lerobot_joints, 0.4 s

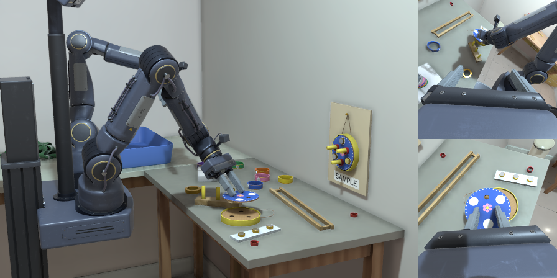R joints 4 27 15 123 89 -63 132, 451 -302 75, 38 -58 -72, -84 -54 0, 36. L joints -15 3 -3 107 36 65 119, 371 38 289, 2 -80 -60, -86 -33 40, 110. Torso joints 436. Base. Camera -172 -1765 579, 34 92 -21, 94 -35 -1
{"right_j1.pos": 4.0, "right_j2.pos": 26.8, "right_j3.pos": 14.5, "right_j4.pos": 123.0, "right_j5.pos": 88.7, "right_j6.pos": -63.3, "right_j7.pos": 132.3, "right_grip.pos": 33, "left_j1.pos": -15.1, "left_j2.pos": 3.4, "left_j3.pos": -2.8, "left_j4.pos": 107.3, "left_j5.pos": 35.9, "left_j6.pos": 64.8, "left_j7.pos": 119.4, "left_grip.pos": 100, "t1.pos": 436.0, "forward.pos": 0.0, "left.pos": 0.0, "turn_left.pos": 0.0}

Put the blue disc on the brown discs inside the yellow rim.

{"right_j1.pos": 4.6, "right_j2.pos": 27.5, "right_j3.pos": 14.0, "right_j4.pos": 123.6, "right_j5.pos": 87.3, "right_j6.pos": -62.6, "right_j7.pos": 133.6, "right_grip.pos": 30, "left_j1.pos": -15.1, "left_j2.pos": 3.4, "left_j3.pos": -2.8, "left_j4.pos": 107.3, "left_j5.pos": 35.9, "left_j6.pos": 64.8, "left_j7.pos": 119.4, "left_grip.pos": 100, "t1.pos": 436.0, "forward.pos": 0.0, "left.pos": 0.0, "turn_left.pos": 0.0}
